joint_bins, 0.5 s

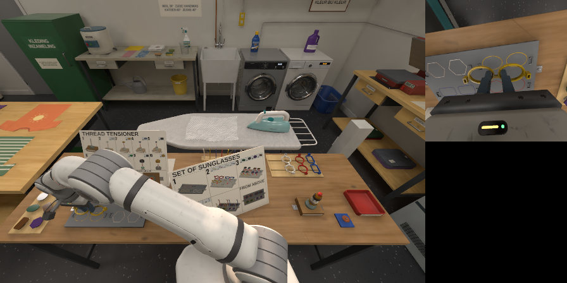R joints -57 62 64 0 55 75, 432 582 922, 0 -1 -100, 30 96 -1, 22. Torso joints 601. Base. Head -14 44. Camera 3 131 1636, 69 -17 -70, -24 -97 0

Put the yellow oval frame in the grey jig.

124 145 106 129 133 125 1 128 128 128 128 128 128
